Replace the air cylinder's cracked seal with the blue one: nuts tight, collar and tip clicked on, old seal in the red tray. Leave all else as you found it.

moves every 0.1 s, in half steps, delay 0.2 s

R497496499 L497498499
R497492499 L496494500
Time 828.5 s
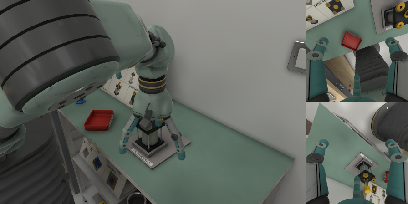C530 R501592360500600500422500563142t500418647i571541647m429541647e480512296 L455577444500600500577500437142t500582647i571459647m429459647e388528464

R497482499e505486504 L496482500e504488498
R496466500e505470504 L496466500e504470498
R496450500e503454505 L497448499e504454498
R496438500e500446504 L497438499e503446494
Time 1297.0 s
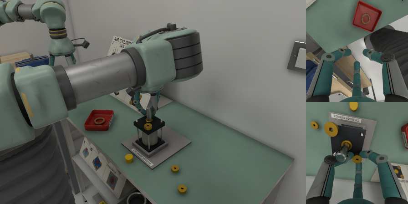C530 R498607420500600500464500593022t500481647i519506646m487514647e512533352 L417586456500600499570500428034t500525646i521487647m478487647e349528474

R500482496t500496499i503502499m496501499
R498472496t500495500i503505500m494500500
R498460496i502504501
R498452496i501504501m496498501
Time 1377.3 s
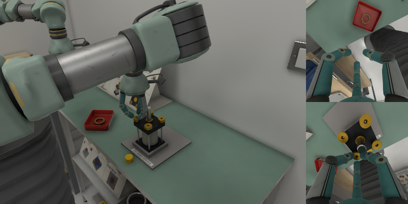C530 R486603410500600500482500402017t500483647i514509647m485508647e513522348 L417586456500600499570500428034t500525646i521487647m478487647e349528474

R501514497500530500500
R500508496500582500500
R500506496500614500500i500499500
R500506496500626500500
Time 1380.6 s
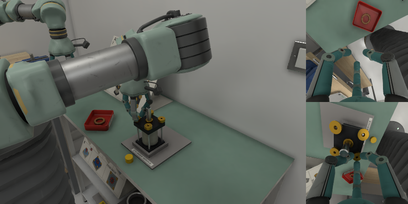C530 R487604410500600500415501448017t500483647i514509646m485508646e514525347 L417586456500600499570500428034t500525646i521487647m478487647e349528474

R499496498501374502500
R501498497501380502500
R501508497500416500500
R500516496500464500500
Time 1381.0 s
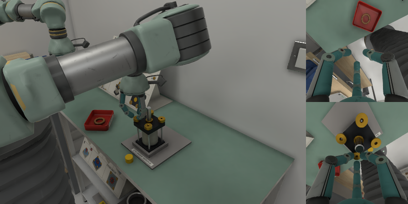C530 R486603410500600500473500404017t500483647i514508646m486508646e513522348 L417586456500600499570500428034t500525646i521487647m478487647e349528474

R500516496500530500500
R501508497500582500500e500514504
R500506496500616500500
R501506497500626500500m499500501
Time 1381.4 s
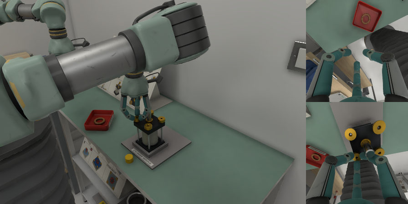C530 R486605410500600500487500401016t500484646i515508646m487508646e513523348 L416586456500600499570500428034t500525646i521487647m478487647e349528474

R500506496500630500500
R502504495500622500500i499501500m498499501
R500496496500586500500
R500488496498538501500
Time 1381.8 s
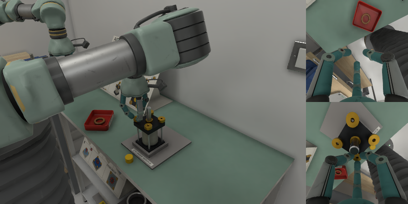C530 R486605410500600501423500436017t500484646i515508646m487509646e514526347 L417586456500600499570500428034t500525646i521487647m478487647e349528474

R500488496498472501500
R501490497500420500500
R498494496502388499500
R499494498502378499500m501500500
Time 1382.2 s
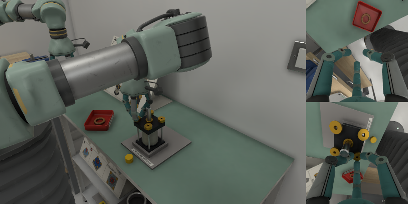C530 R487604410500600500415500447017t500483647i514509646m485508647e514525347 L417586456500600499570500428034t500525646i521487647m478487647e349528474

R498496496500374500500
R501500497500380500500
R501508497500416500500
R501516497500466500500
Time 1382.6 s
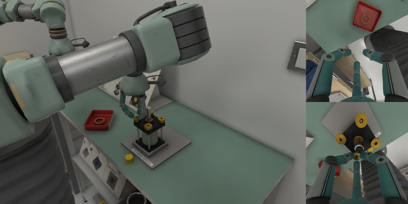C530 R486603410500600500473500404017t500483647i514509646m485508647e513522348 L417586456500600499570500428034t500525646i521487647m478487647e349528474

R498514496500530500500
R500508496500582500500
R500506496500614500500m499500500
R501506497500626500500
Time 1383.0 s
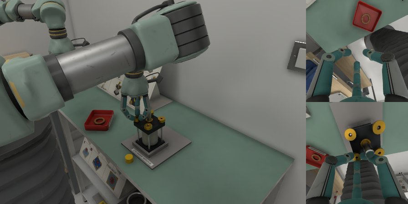C530 R486605410500600500487500401016t500484646i514508646m487509646e513523348 L416586456500600499570500428034t500525646i521487647m478487647e349528474

R501506497500630500500
R500504496500622500500
R500496496500586500500i500499500m498499501
R500488496500538500500m498498501
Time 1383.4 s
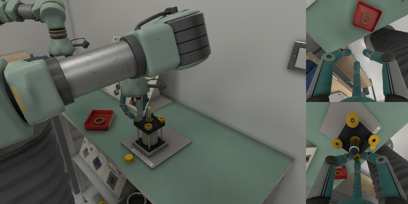C530 R486605410500600501423500436017t500484646i515509647m487509646e514527347 L417586456500600499570500428034t500525646i521487647m478487647e349528474

R500486496500474500500m498498501
R501488497500420500500
R498494496500388500500
R498496496500376500500m501500500
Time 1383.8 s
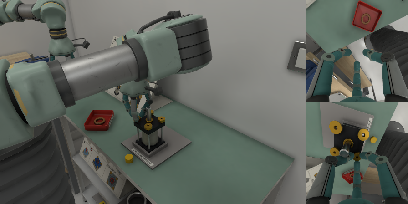C530 R487604410500600501415500448017t500483647i515508646m485508647e514526347 L417586456500600499570500428034t500525646i521487647m478487647e349528474

R499498498500374500500i500501500
R501500497500380500500
R501508497500416500500m501501500
R500514496500466500500
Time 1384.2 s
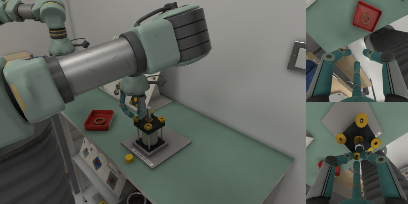C530 R486604410500600500473500404017t500483647i515508646m485508647e513523348 L417586456500600499570500428034t500525646i521487647m478487647e349528474

R500514496500530500500
R501508497502582499500
R500506496500614500500e503518501
R500506496500626500500i499500500m499499500
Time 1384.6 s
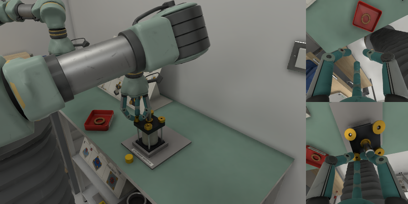C530 R486605410500600500487500401017t500484646i515509647m487509647e513524348 L416586456500600499570500428034t500525646i521487647m478487647e349528474

R502506495500630500500
R502504495500622500500m498498500
R502496495500586500500
R500488496498538501500i499499500
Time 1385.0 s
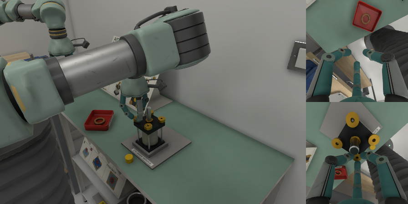C530 R486605410500600501423501436017t500484646i515509647m487509646e514526347 L417586456500600499570500428034t500525646i521487647m478487647e349528474

R500486496500474500500m499498500
R499488498500420500500
R498494496500388500500m501500500
R499496498500376500500
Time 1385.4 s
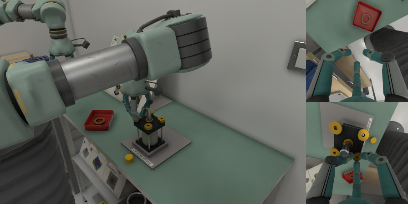C530 R487604410500600500415500448017t500483647i514508647m485508647e514525347 L417586456500600499570500428034t500525646i521487647m478487647e349528474

R499496498500374500500m501501500
R501500497500380500500
R501508497501416502500
R500516496501466502500
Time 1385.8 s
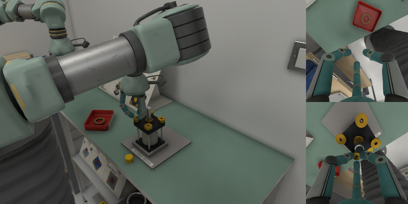C530 R486603410500600500473500404017t500483647i514508647m485508647e513522348 L417586456500600499570500428034t500525646i521487647m478487647e349528474

R498514496500530500500
R500508496502582499500
R500506496500614500500i500501500
R500506496500626500500i500501500
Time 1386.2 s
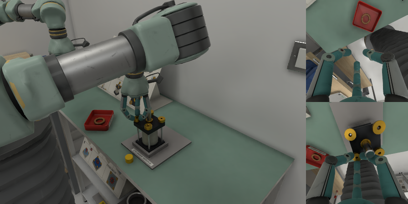C530 R486605410500600500487500401016t500484646i514508647m486509646e513524348 L416586456500600499570500428034t500525646i521487647m478487647e349528474

R501506497498630501500
R500506496497622499500
R500506496500586500500m499498500
R500506496500546500500
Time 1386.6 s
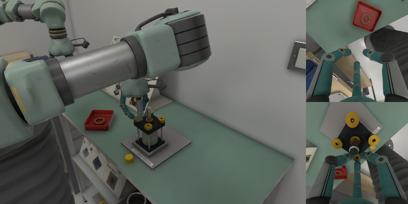C530 R486605410500600501423500436017t500484646i515508646m486510646e514527348 L417586456500600499570500428034t500525646i521487647m478487647e349528474

R500506496500516500500m498498501
Rm498498501
Ri500501501m498497501
R500504496
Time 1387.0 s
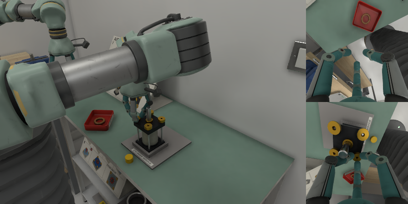C530 R486605410500600501408500460017t500484646i515508646m486509646e515528347 L416586456500600499570500428034t500525646i521487647m478487647e349528474

R500496496
R501486497500494500500
R501486497500458500500i499501500
R501490497500418500500i499500499
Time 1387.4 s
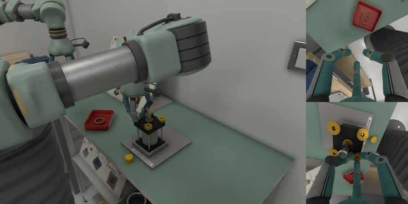C530 R486605410500600500408500460018t500483647i515509647m485508647e515528347 L417586456500600499570500428034t500525646i521487647m478487647e349528474

R498494496500388500500m501501499
R498496496500376500500i500499500
R498496496500374500500m501502500
R499498498501380502500
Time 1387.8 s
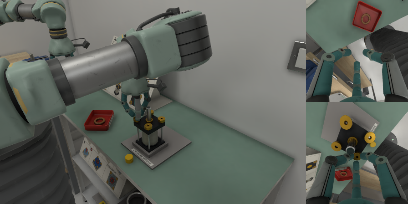C530 R487604410500600500438500421017t500483647i514509646m485507647e514524348 L417586456500600499570500428034t500525646i521487647m478487647e349528474

R501508497501416502500
R501516497500464500500
R500516496500530500500
R500508496502582499500
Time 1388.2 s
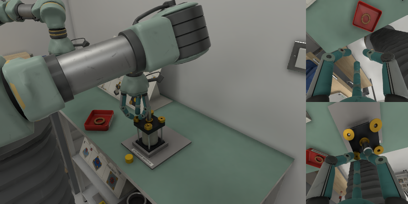C530 R486604410499600500498500400017t500483647i514508647m485509647e513523348 L417586456500600499570500428034t500525646i521487647m478487647e349528474

R500506496500616500500
R500506496500626500500m500499500e503520501
R500506496498630501500
R500504496500622500500
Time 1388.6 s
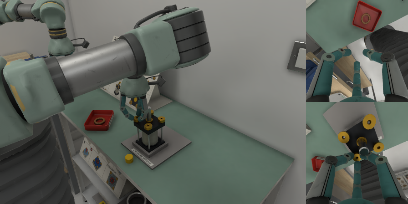C530 R486605410500600501453501412017t500483647i515508647m486509647e514526348 L416586456500600499570500428034t500525646i521487647m478487647e349528474

R500496496500586500500i499501499m500498499
R500488496500538500500
R500486496500472500500m500498500
R501488497500420500500
